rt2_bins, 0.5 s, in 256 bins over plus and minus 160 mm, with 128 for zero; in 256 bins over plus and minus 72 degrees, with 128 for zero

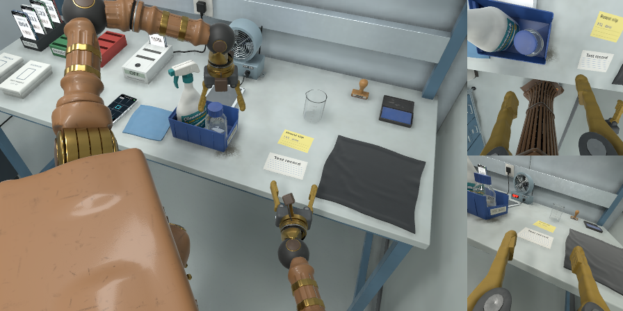R 498 192 87, 50 86 -14, 87 -50 0, 94. L 392 445 219, -1 1 -100, 93 -36 -1, 100. Camera 122 -289 892, 25 61 -75, 92 -39 0

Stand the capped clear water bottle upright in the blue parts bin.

1 128 128 128 128 128 128 15 128 128 128 128 128 128 0
